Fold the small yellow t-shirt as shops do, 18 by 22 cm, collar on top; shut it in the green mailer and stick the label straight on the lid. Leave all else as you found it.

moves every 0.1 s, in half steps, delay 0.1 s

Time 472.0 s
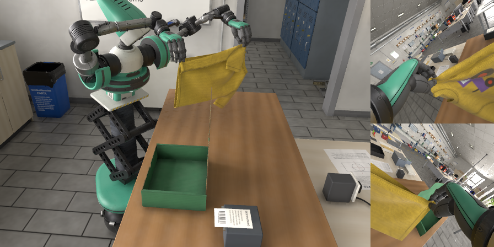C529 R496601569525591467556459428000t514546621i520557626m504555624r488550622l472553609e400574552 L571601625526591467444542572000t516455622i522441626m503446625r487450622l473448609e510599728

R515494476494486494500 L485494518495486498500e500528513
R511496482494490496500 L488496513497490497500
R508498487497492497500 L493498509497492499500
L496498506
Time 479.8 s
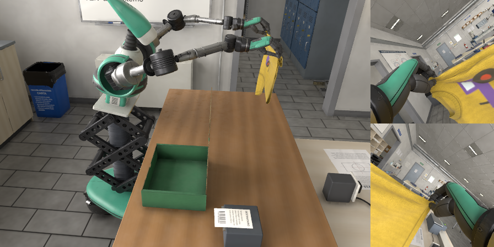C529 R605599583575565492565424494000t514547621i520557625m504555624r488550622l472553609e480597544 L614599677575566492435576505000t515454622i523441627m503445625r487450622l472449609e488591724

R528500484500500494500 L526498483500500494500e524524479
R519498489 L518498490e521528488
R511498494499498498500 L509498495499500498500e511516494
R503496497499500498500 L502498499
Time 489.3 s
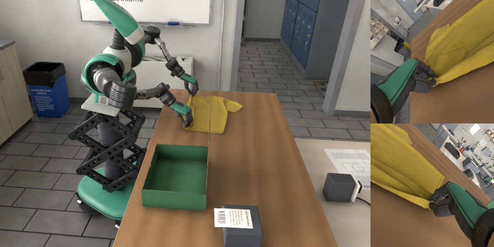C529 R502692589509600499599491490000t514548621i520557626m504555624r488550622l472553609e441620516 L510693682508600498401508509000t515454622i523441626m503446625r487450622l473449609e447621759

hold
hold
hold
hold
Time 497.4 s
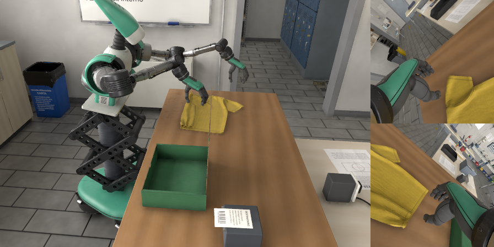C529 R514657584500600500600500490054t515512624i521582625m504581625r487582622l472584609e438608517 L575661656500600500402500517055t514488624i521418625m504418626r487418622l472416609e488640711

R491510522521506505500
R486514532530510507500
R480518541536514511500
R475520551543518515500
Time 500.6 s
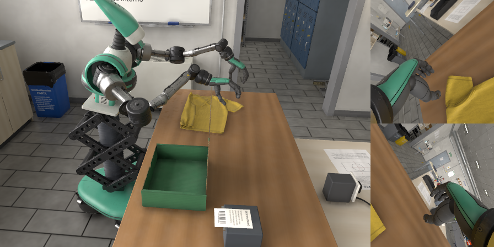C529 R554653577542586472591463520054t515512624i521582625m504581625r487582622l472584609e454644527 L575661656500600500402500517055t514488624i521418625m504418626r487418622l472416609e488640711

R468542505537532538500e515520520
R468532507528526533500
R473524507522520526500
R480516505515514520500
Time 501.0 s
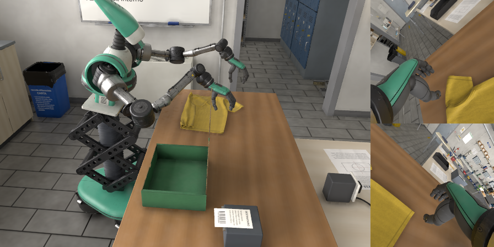C529 R547663578511599492599488490054t515512624i521582625m504582625r487582622l472584609e457648530 L575661656500600500402500517055t514488624i521418625m504418626r487418622l472416609e488640711

R487510505509508514500
R492504503505504507500
hold
hold
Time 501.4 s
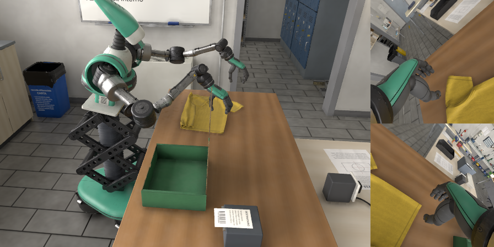C529 R543666580500600500598500483054t515512624i521582625m504582625r487582622l472584609e458648532 L575661656500600500402500517055t514488624i521418625m504418626r487418622l472416609e488640711

hold
R502504499t500501500i500499500r500499500l500499500 L499506498
R504508501t500502500i500498500m500498500r500498500l500497500 L500514494t501499500m500501500r500501500l500501500
R509516501t501506500i500497500 L501524491i500501500
R511520502501502502500t500502500m500498500r500498500l500496500 L502532489t500497500i500503500m500503500r500503500l500503500
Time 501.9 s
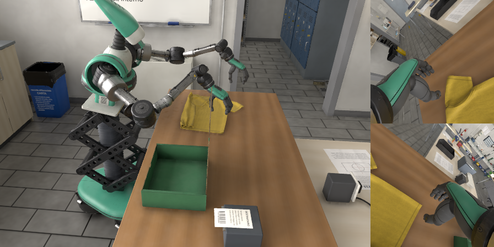C529 R543667580500600500598500482053t515513624i521581625m504581625r487581622l472583609e458649532 L575662655500600500402500517054t515488624i521418625m504418626r487418622l472416609e488641711

R513530502t500505500i500497500m500498500r500497500 L502540489t500494500m500502500
R514534504t501515498i500492499m500495499r500495500l500496500 L504546486t500498500m500502500
R513538502t500503500i500496500m500495500 L502550487t500496500i500503500m500502500r500502500l500502500
R511540502501502502500t500509498i500494499m500496499r500495500l500495500 L502550489t501489498i500507499m500505499r500503500l501503500
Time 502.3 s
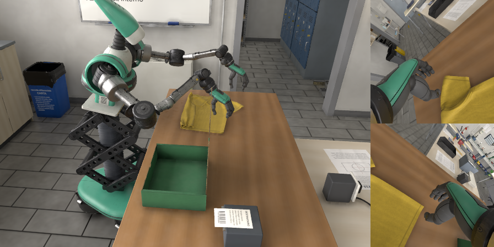C529 R546672580499600500598501482043t515520624i521576625m504578625r487578622l472579609e458651533 L576670653500600500402500517048t515483624i521421625m504421626r487421622l472419609e488644709

R509542501t499497501i500499500m500499500r500498500 L503552490t500499500i500501500m500501500
R510544503r500496500l500496500 L503550490499500498500t500493499i500504499m500503499r500503500l500502500
R509544501t501507499i500496500m500497500 L502550493t499504501i500499500m500501500l500501500
R507544502500500500500t500500501i500500501m500499500 L501548496i500501500m500502500l500501500
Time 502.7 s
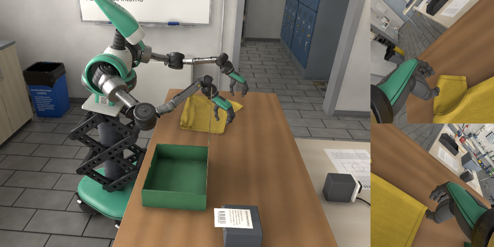C529 R548681580498600501598502481035t515523624i521572625m504575625r487574622l472574609e458654535 L576681650500600500402500517040t515479624i521425625m504424625r487424622l473422609e487649708

R504542501t500502500 L501546496
R503538501t500508499i500496500m500498500r500499500 L501538497
R502530499t500499500i500499500m500500501 L501528497
R500522500i500499500m500497501 L502518499
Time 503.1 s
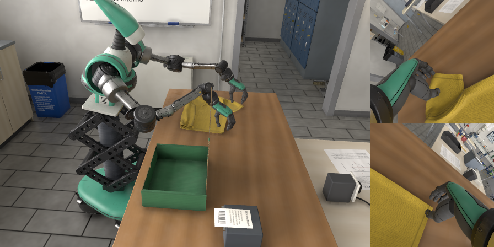C529 R550690581498600501598503481030t515527624i521571626m504573625r487571622l472573609e458657536 L577690649500600500402501517040t515481624i521426625m504425625r487425622l473423609e486652707

R500510500m500498500 L500510500
hold
hold
Rt500499500
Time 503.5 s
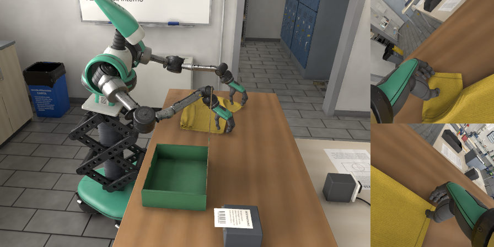C529 R550693581498600501598502481031t515524624i521570626m504570625r487571622l472573609e457658536 L577693649501600499402501517040t515481624i521426625m504425625r487425622l473423609e485653707

hold
R500502500 L500502500
R500504500 L500504500
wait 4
R498502501 L500502500e501494502
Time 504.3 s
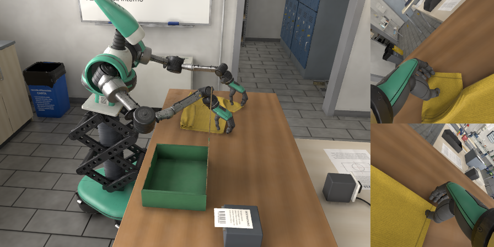C529 R550694581498600501598502481031t515524624i521570626m504570625r487571622l472573609e457658536 L577694649501600500402501517040t515481624i521426625m504425625r487425622l473423609e485654707

R500504500 L500506500
R500504500
hold
hold
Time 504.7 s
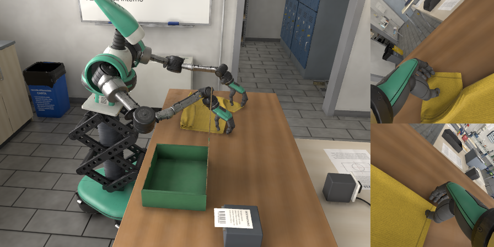C529 R550694581498600501598502481031t515524624i521570626m504570625r487571622l472573609e457658536 L577695649501600500402501517040t515481624i521426625m504425625r487425622l473423609e485653707

hold
R500502500 L500502500
R500504500 L500504500
R498504501
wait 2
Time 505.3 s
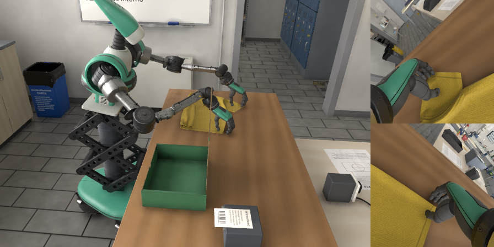C529 R550695581498600501598502481031t515524624i521570626m504570625r487571622l472573609e457658536 L577695649501600499402501517040t515481624i521426625m504425625r487425622l473423609e485653707

R500504500
hold
L500502500
L500506500
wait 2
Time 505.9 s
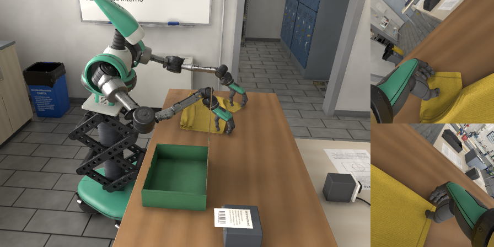C529 R550695581498600501598502481031t515524624i521570626m504570625r487571622l472573609e457659536 L577696649501600499402501517040t515481624i521426625m504426625r487425622l473423609e485654707

R498504501498500494500t500502500i500498499m500498500r500498500l501498500 Lt500498500i500502500m500502500r500502500l500502500
R498502501498500488500t501506499i500496499m500499500r500494500l501493500 L500504500501500497500t501491499i500503500r500506500l500506500
R496502501t502518496i499490498m500496499 Lt502476494i500511498m500506498
R497504499499500496500t503525492i499488497m500494498 Lt504462486i500519495m500510497r500505500l500505500
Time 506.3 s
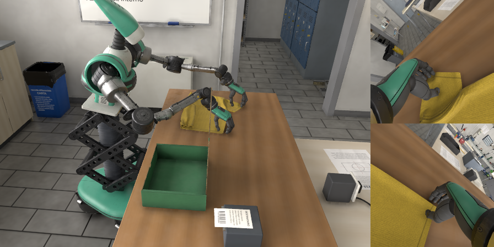C529 R550694581503600500598497481027t515526624i521567625m504569625r487567622l473569609e456659536 L577696649502600500402502517035t515477624i521428625m504427625r487428622l472426609e485654707

R498504501t500497501i500501501m500499500l500499500 L500504500t505461482i499522493m500513496r500504500l500504500
R498502501t499494503i501501502m500497501r500497500l500497500 L500502500t503475487i499517494m500511497r500505500l500505500
R496500501 L498500501499500498500t503482491i499515495m500508499r500506500l500506500
R494502500t499497503i500497501m500496501r500495500l500496500 Lt503481490i500517494m500506499r500506500l500506500
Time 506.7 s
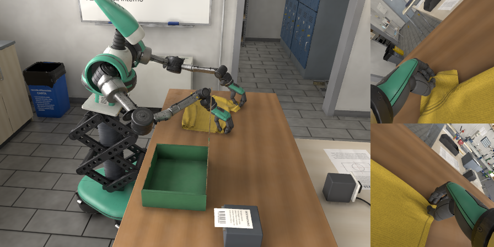C529 R550695581504600499598496481014t516535623i521563625m504565625r487563622l473565609e455659535 L577696649502600500402502517000t516452617i520438623m504440621r487434622l472432609e485654707

Rt499499501i500496500m500495500 Lt503480489i500519494m501506499r500505500l500505500
R496504499t500501500i500496499m500499500r500495500l500495500 Lt503479488i500521493m501506499r500504500l500504500
Rt501515495i499489496m500495498r500495500l500494500 Lm501506499r500504500l500503500
Rt499500501i500497500m500496500r500498500l500498500 Lt503478487i499522492m500507498l500503500
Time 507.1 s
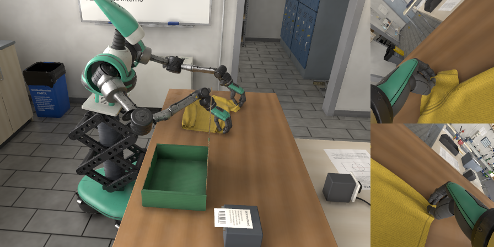C529 R549695581504600499598496481007t516538623i521559625m504561625r487558622l473560609e454659535 L577696649503600500402503517000t517451618i521438624m505443623r487440622l472438609e485654707

Rt500508498i500495499m500496499r500497500l500497500 Lt503477487m500507498r500503500l500503500
R498502501t502521490i499487495m500493498r500497500l500498500 Lt503476486i498523491m500508497r500503500l500503500
Rt505535479i498478489m501489495r500496500l500496500 Lt503475485
Li497524490m500508497r500503500l500503500
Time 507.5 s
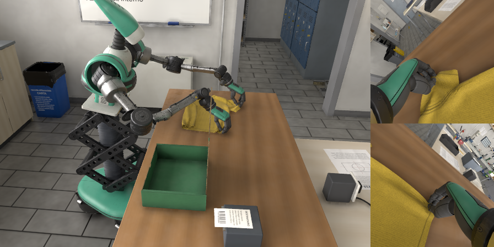C529 R548695581504600499598496481000t515544622i521556625m504555624r487554622l472556609e454660535 L577696649503600500402503517000t518450619i525439625m504446623r487444622l472442609e485654707

Ri498477489r500498500l500498500 Lt502476485
Rm500491496r500498500l500498500 Li494523490r500502500
Li502527489m501507497
Rt505531480i496477489m500490496r500498500l500498500 Lm501507497l501501500
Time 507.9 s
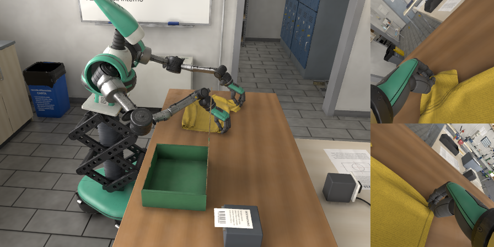C529 R548695581504600499598496481000t516546621i523555625m504554624r487551622l472554609e454660534 L577696649503600500402503517000t519448618i521438626m504448622r487447622l472444609e485654707

Lt500476485r500501500
Ri496476489 Ll500501500
Rt505532480l500499500 Li498528488m501503499r500501500l500501500
Rm501490495r500499500 Li498529488m501504499r500501500l500501500
Rt505533479i497476488l500499500 Ll500501500
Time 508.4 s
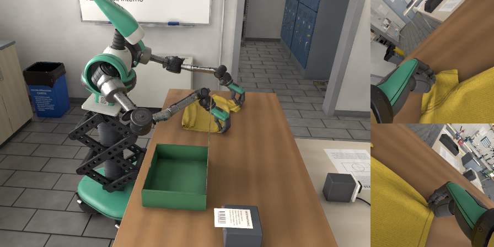C529 R548695581504600499598496481000t516546621i522554625m504553624r487550622l472552609e454660535 L577696649503600499402503517000t519447618i522437626m504451621r487448622l472446609e485654707

R500500500 L500502500t501476484r500501500l500501500
R500498500 L500500500i497529487r500501500l500501500
R501494497 L500494500t501475483m500505497
R501490497 L500486500
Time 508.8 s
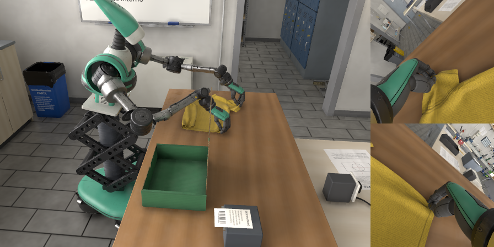C529 R548695581503600499598496481000t515546621i521555626m505553624r487549622l472551609e454660534 L577695649503600499402503517000t520448619i522437627m505451622r487449622l472447609e485654708

R500486500 L498480501i498530487
R498486501 L496476499
R498486501 L496476499t502475484
R498488501499500498500 L496476501
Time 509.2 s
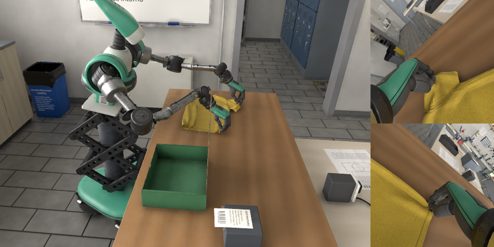C529 R548692581504600499598496481000t515546621i521555626m505553624r487549622l472551609e454659534 L576691649503600500402503517000t519448619i521437627m505451622r487449622l472447609e485653708

R498488501e500490494 L494476502499500498500r500501500l500501500
R496488501499500498500 L492476501t502474483
R496486501 L490476501499500498500
R494488502499500498500 L490478501
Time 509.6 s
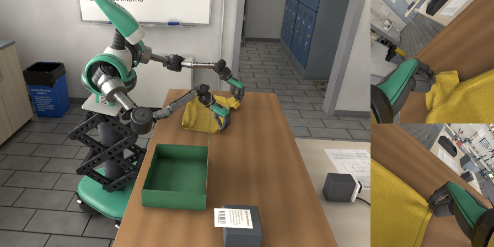C529 R548690581505600499598495481000t515546621i521555626m505553624r487549622l472551609e454657533 L575687649504600499402504517000t519447619i521437627m505451622r487450622l472448609e485652709

R494490500499500496500 L492480501499500498500
R494494500 L492482501
R496494499 L492486501
L494490502
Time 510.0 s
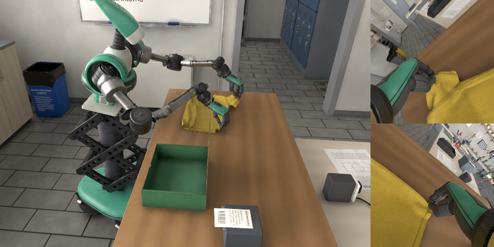C529 R547688581507600498598493481000t515546621i521555626m505553624r487549622l472551609e454657533 L573683650505600499402505517000t519447619i521437627m505451622r487450622l472448609e485651711

R498496501
hold
hold
R500500500
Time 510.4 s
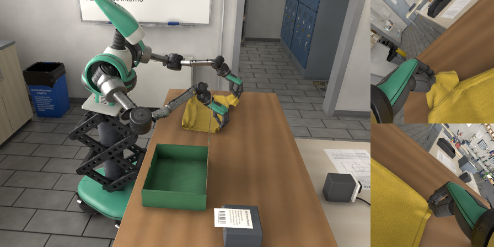C529 R546688581506600498598493481000t515546621i521555626m505553624r487549622l472551609e454657532 L573682650505600499402505517000t519447619i521437627m505451622r487450622l472448609e485651712

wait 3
R500500500
hold
hold
R498498501501500497500 L496492499499500498500
R496496501 L492484501
R494494500499500498500 L488476502
R492494501499500498500 L484472503499500498500
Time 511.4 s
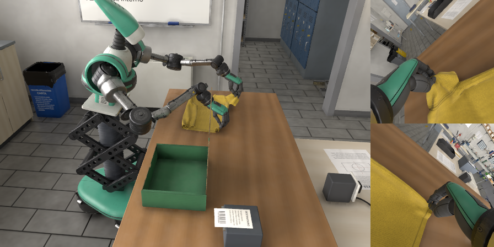C529 R546687581507600499598492481000t515546621i521554626m505553624r487549622l472551609e453657532 L572681650505600499402506517000t519447619i521437627m505451622r487450622l472448609e485651713

R492492501499500496500 L479466505
R490492501499500496500 L472464505501500497500
R489492504501500496500 L470466506501500496500e494490525
R488492502501500496500 L468472505
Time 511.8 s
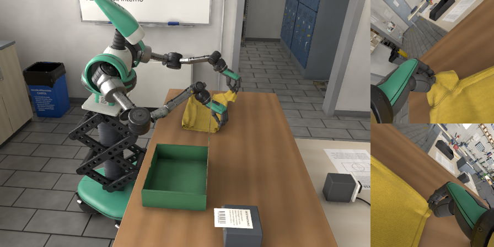C529 R545686581509600498598490481000t515546621i521554626m505553624r487549622l472551609e452657531 L568674651507600499402507517000t519447619i521437627m505451622r487450622l472448609e484650716

R488494502498500494500 L467476507499500498500
R488496502498500494500 L462480507499500498500
R487498505500500494500 L460484507499500496500
R486496503499500492500 L456486509499500496500
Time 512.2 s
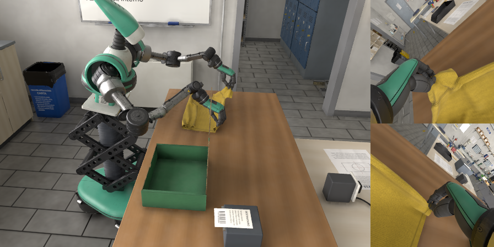C529 R543685582513599497597487481000t515546621i521554625m505553624r487549622l472551609e450657530 L561669652509600498402510517000t519447619i521437627m505451622r487450622l472448609e482649721

R486496503497500492500 L454488508499500496500
R486498503497500492500 L454490508499500496500
R487498505500500494500 L456492509
R486500503500500494500 L456498509501500497500
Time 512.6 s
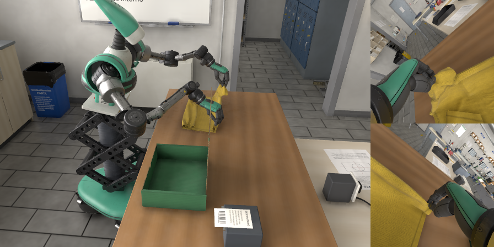C529 R540684583518598496596481481000t515546621i521554626m505553624r487549622l472551609e448658528 L552667654513599497402513517000t519447619i521437627m505451622r487450622l472448609e478651727

R487500500498500494500 L456504507501502497500
R486502503497500492500 L456510507499500498500
R486504503499500492500 L456514509499500498500e476502529
R488504502500500494500 L458518508499500498500
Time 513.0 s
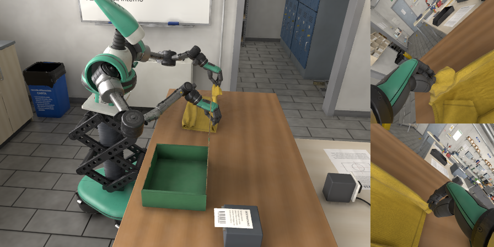C529 R538685583523597495595476481000t515546621i521554626m505553624r487549622l472551609e445658527 L543667656515599497403515517000t519447619i521437627m505451622r487450622l472448609e474652733

R487504500498500494500 L460520507499500498500
R488504502498500494500 L462522507499500498500
R488506502500500494500 L464522506
R489508504501500496500 L466524506
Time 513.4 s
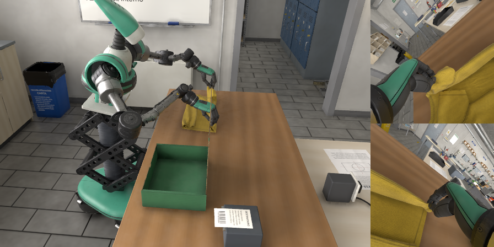C529 R535685583528596494594472482000t515546621i521554625m505553624r487549622l472551609e443659525 L535671657517599497403517517000t519447619i521437627m505451622r487450622l472448609e469653738

R490508501499500496500 L468528507
R492508501499500496500 L470530506
R490508501499500496500 L472534505
R490508501499500496500 L472534504
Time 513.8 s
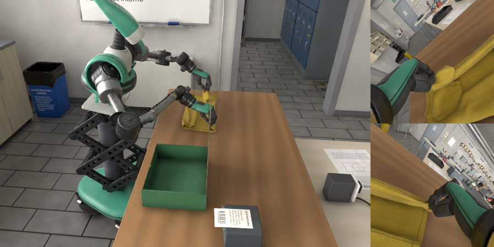C529 R533687584531595494593469482000t515546621i521554625m505553624r487549622l472551609e441659525 L528677659517599497403517517000t519447619i521437627m505451622r487450622l472448609e464654742

R492506501499500496500 L477534506
R494506500 L482530504
R494506502499500498500 L486524503
R496504501 L490518501502500499500
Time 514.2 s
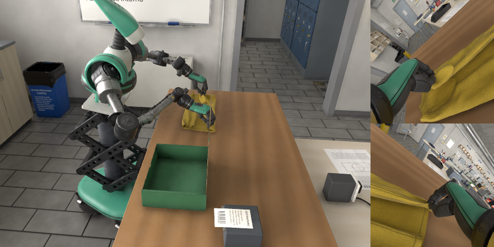C529 R532689584533594493592467482000t515546621i521554625m505553624r487549622l472551609e439660524 L523684660517599497403517517000t519447619i521437627m505451622r487450622l472448609e460656744

hold
hold
hold
hold
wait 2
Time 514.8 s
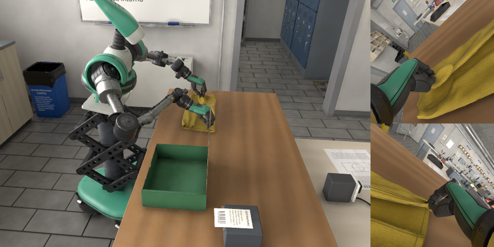C529 R531689584533594493592466482000t515546621i521554625m505553624r487549622l472551609e439660524 L522686660517599497403517517000t519447619i521437627m505451622r487450622l472448609e459657745

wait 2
R498500501
hold
L504500501
R500500500 L508498499
L514498497
R502502499 L518496496
R502504499 L520498497
